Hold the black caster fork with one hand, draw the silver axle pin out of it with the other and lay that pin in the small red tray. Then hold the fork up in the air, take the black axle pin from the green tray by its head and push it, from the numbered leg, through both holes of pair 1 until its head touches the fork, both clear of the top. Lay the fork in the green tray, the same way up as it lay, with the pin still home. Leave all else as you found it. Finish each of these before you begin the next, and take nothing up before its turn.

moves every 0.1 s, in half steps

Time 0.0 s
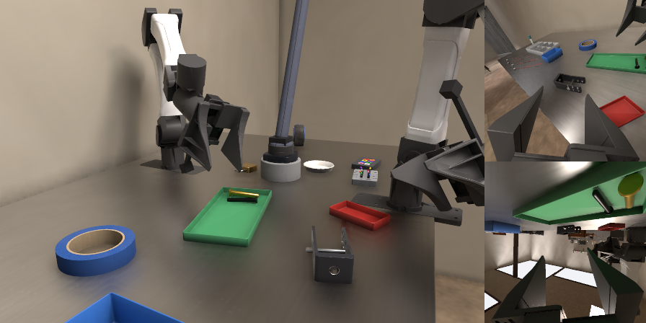C516 R494548417556537426573521565075 L563544384411531466478536591075

hold
L496500498498504497500
L491502494496510491500
L486506488490516483500
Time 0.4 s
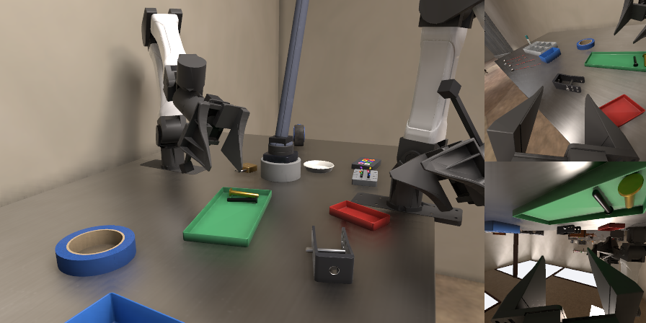C516 R494548417556537426573521565075 L561544384411534470483538591075

L481510484488522477500
L477512482487526475500
L476514480487528472500
L475512479487526472500
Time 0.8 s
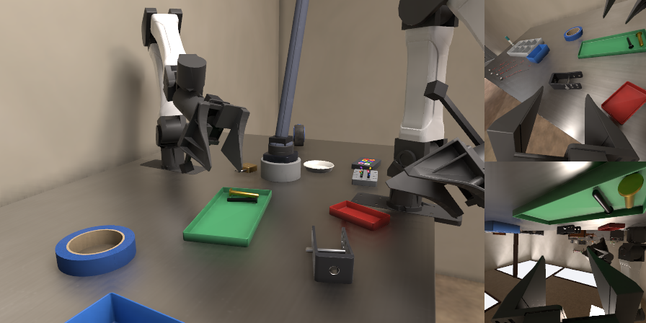C516 R494548417556537426573521565075 L557546381413545481504546589075

L474510482487526472500
L472510481485528472500
L473510480485528472500
L474508477487528472500
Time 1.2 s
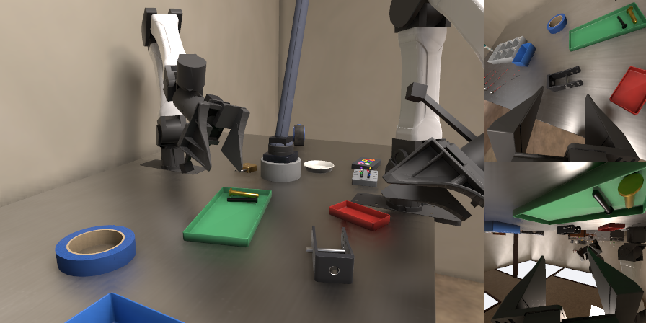C516 R494548417556537426573521565075 L552548377420559492529550581075

L475508479487528472500
L474510482487528472500
L474512482487528472500
L475514479487528472500
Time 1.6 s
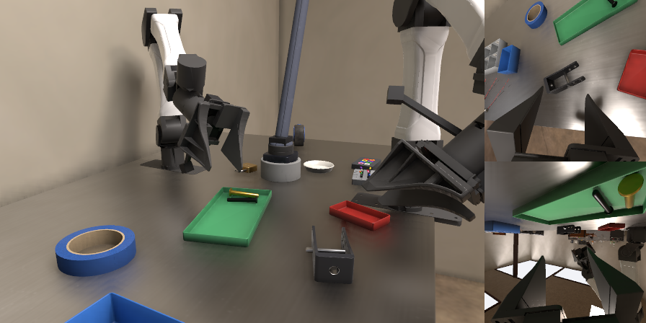C516 R494548417556537426573521565075 L547550374432573501553549569075

L476512478487528472500
L475512479487528472500
L476510480488528474500
L476510480488528474500
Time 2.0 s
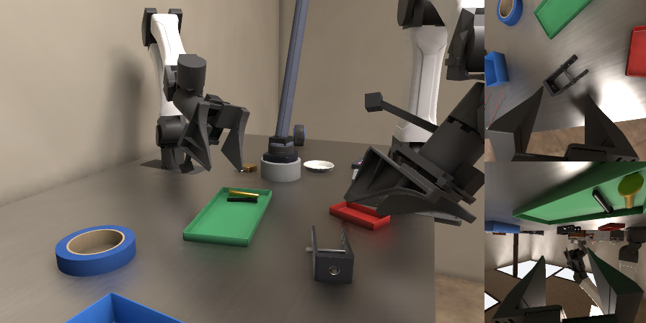C516 R494548417556537426573521565075 L541552369449586506576541551075

L476510480487528472500
L476510480487530472500
L476508480487530472500
L478508479488530474500
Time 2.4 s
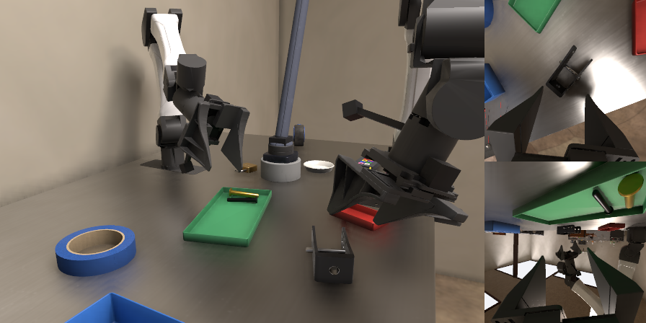C516 R494548417556537426573521565075 L536554365467594506590529531075

L479508481488528474500
L479508481487528472500
L477508482487530472500
L476510480487530472500
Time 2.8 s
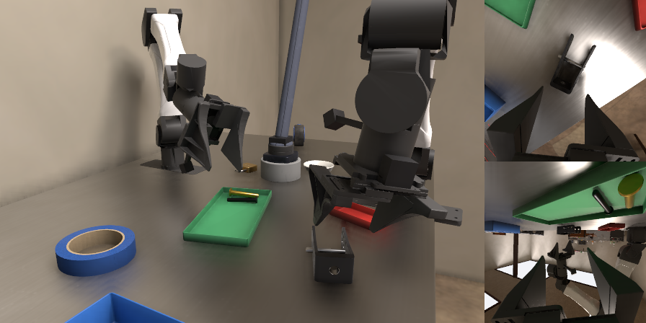C516 R494548417556537426573521565075 L532556361486599502598514511075

L476510480490528473500
L478508484491524477500
L482506488492520481500
L488504494495514486500
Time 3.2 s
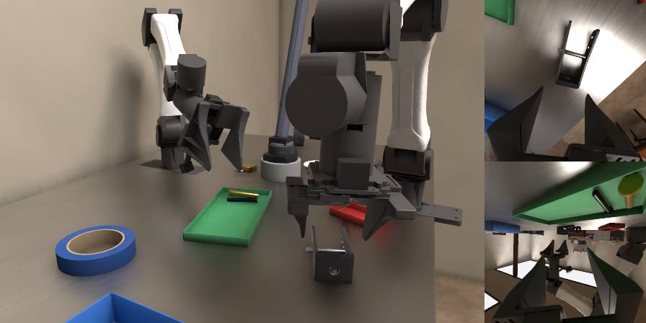C516 R494548417556537426573521565075 L528557358500600496600499496075

hold
hold
hold
L505512504503500500500
L510526507504500499500
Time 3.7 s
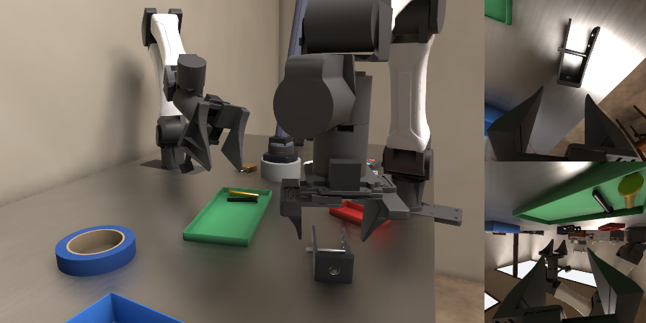C516 R494548417556537426573521565075 L527558357501600496600498494075

L512540513506502498500
L513548511506502498500
L509550506
L505548504503500500500
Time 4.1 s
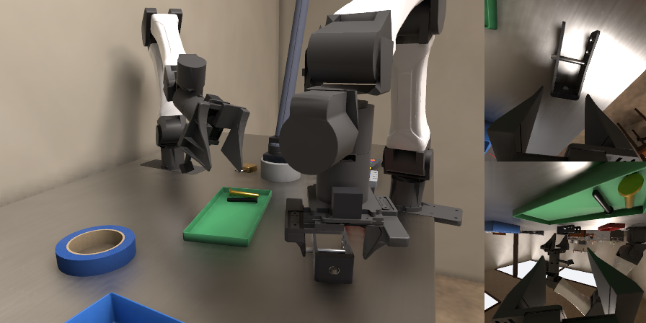C516 R494548417556537426573521565075 L530566359502600499600498494075

L501540502
L501530502
L501518502
hold
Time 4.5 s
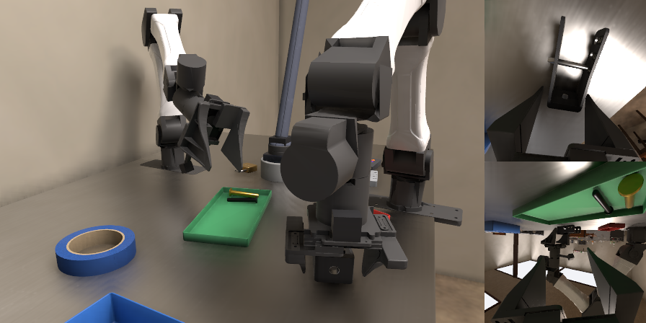C516 R494548417556537426573521565075 L529572360501600500600499495075

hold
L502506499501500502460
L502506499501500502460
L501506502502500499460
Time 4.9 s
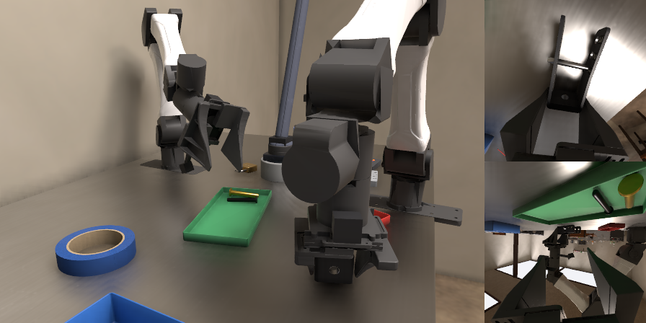C516 R494548417556537426573521565075 L530572360501600499600499494056

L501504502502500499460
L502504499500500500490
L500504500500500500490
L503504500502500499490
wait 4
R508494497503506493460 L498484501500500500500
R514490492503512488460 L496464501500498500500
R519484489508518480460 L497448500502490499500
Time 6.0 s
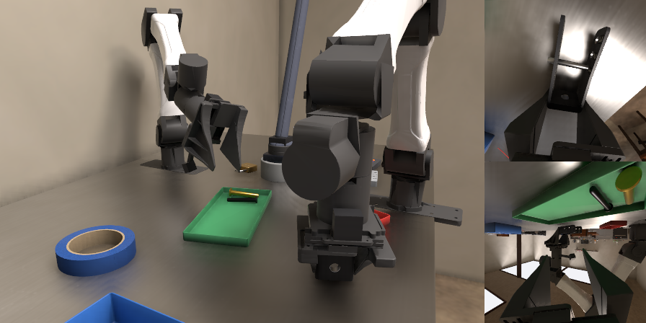C516 R495548417554536424576517563049 L529570360502600500600498494050

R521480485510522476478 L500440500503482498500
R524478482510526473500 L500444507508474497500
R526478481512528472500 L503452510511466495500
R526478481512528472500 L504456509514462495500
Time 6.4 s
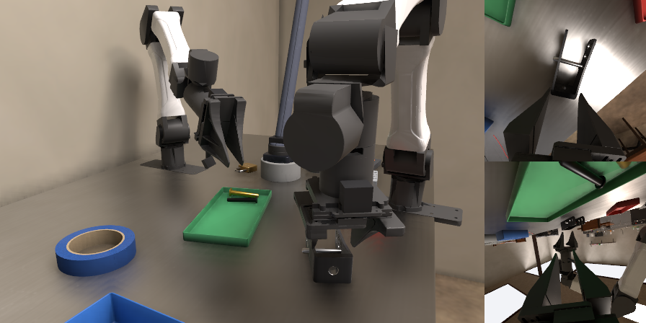C516 R499544414547534418587498549027 L529561361504600506599495510051

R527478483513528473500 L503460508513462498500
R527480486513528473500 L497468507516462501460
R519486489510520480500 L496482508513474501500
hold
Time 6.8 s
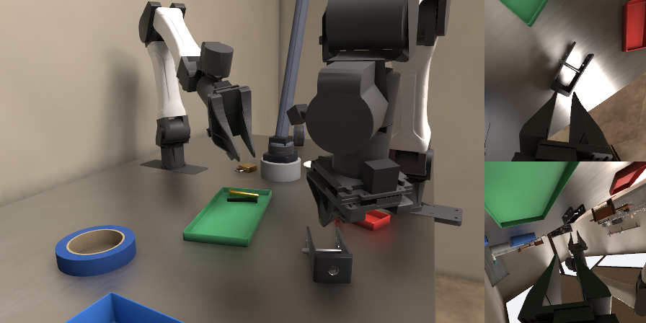C516 R504540411538533414592479533027 L529554362502599516594493533016

hold
R500500500500500500500 L500500500500500500500
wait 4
L500502500500500500540
L500506497497506500540
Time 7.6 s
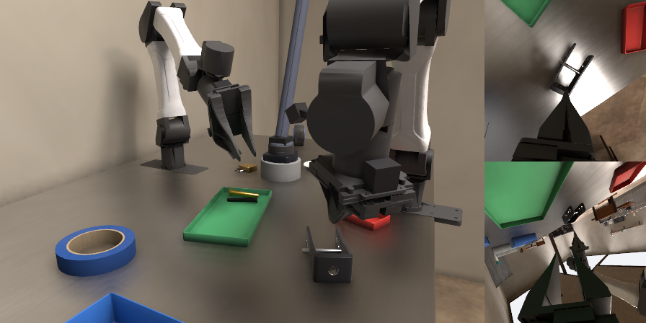C516 R504540411538533413592478532027 L529554363502599516594493532004

L503512493493514500540
L503516490488522501540
L501516492486528501531
L500512493484532502500
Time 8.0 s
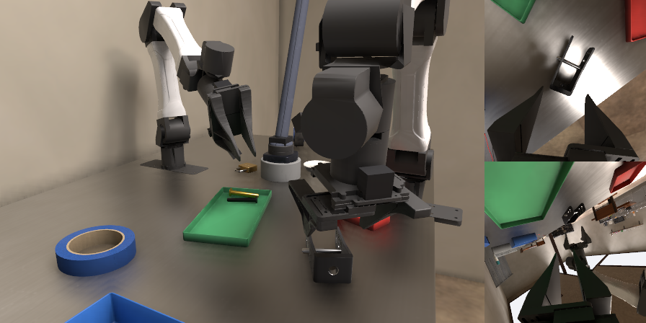C516 R504540411538533413592478532027 L530557361504600509598494521075

L498508494485532503500
L500506493487528502500
L501508494490520503500
L500516497493512500500
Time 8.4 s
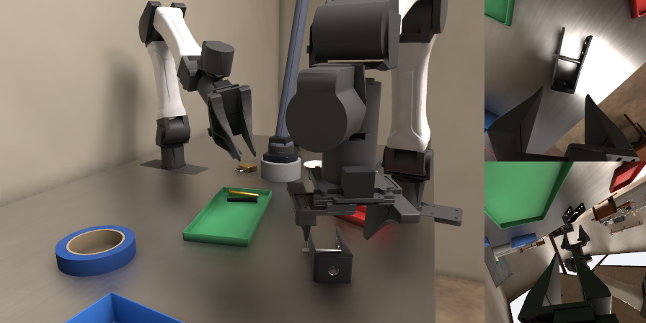C516 R504540411538533413592478532027 L529559360503600500600497503075

L500524500496506501500
L498532501
L500540500
L502542499
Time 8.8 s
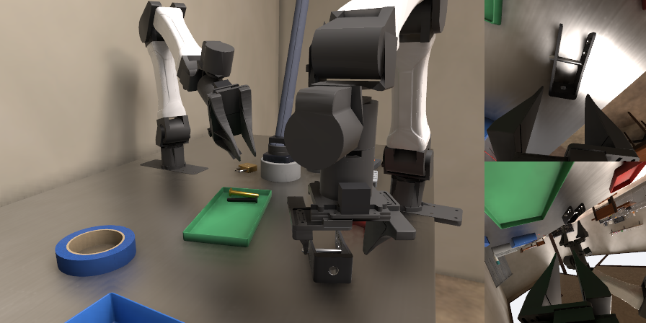C516 R504540411538533413592478532027 L529565360502600498600498501075

L500544500
L500542503
L503534500
L501520502
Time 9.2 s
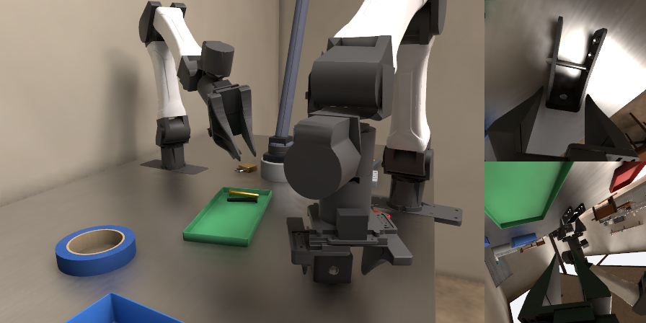C516 R504540411538533413592478532027 L530572360502600498600498501075

hold
hold
L503506500502502499460
L502506499502502499460
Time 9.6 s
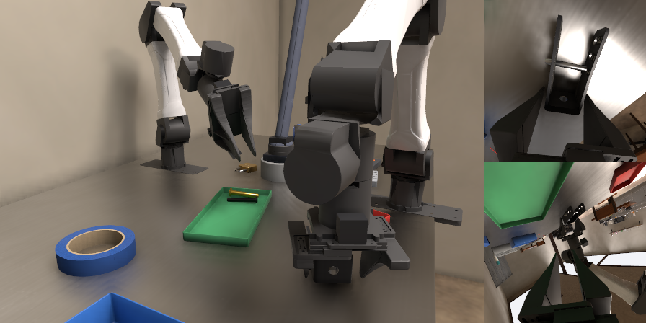C516 R504540411538533413592478532027 L530573360502600499600498501060

L498504501499502498460
L497504500499500498490
L502504499500500500490
L502504499500500500490
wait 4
L500488497
L502470496502496499500
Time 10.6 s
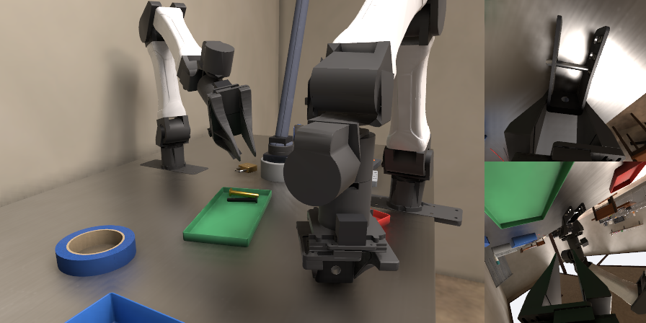C516 R504540411538533413592478532027 L530573360502600499600498500050

R506498498504506495500 L502452496503488498500
R515494497506512488500 L504444499506480495500
R521488492509518481500 L507442503511472495500
R522484486511524477500 L504444505516466495500
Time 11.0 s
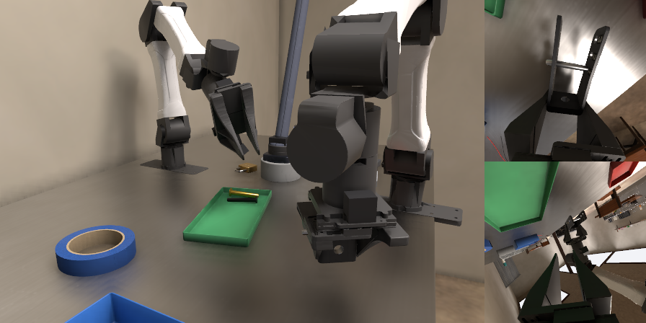C516 R506540411535533412593473526027 L530565360505600503599495509050

R523482484511528475500 L497452510518462497500
R524482482512528472500 L489460515520462500500
R523482484513528471500 L479468525521464502500
R520480483514528472500 L468476531522464506500
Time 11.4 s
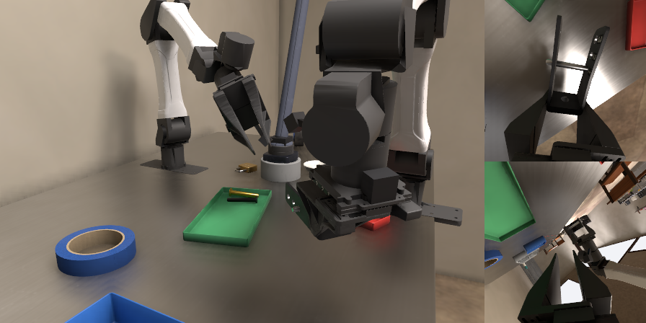C516 R510536408525535410589454507027 L529557361504599515594491532050

R521480485513528473500 L463480531523464508500
R523482484513528473500 L462484533523462511500
R520486480513528473500 L462486533523464511500
R514490478513530473500 L463486534523464511500
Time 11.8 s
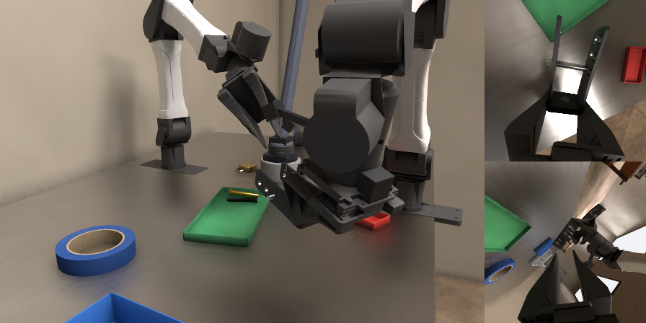C516 R515532404513541410576437483027 L521554367492595529582490556050

R501496477513530473500 L461482531523464511500
R488500474513530473500 L459480529524466512500
R486504473513530473500 L458478528524466512500
R479508471513528473500 L460476526525466511500
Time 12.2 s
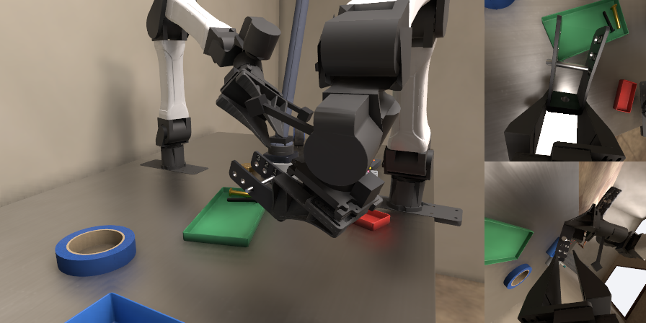C516 R514532399503547412557427463027 L514553372479589540568484572050

R477512468511524477500 L460476526524466510500
R475512466507520483500 L462478523524468510500
R479510468505512489500 L466480517520474510500
R483506473 L474484512516480508500
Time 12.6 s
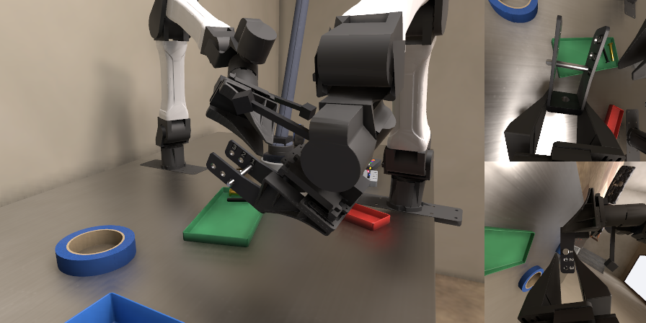C516 R509534393498552414542423452027 L508551376466582547552475581050

R490504483 L481484508510488507500
hold
R500500497499500498500
hold
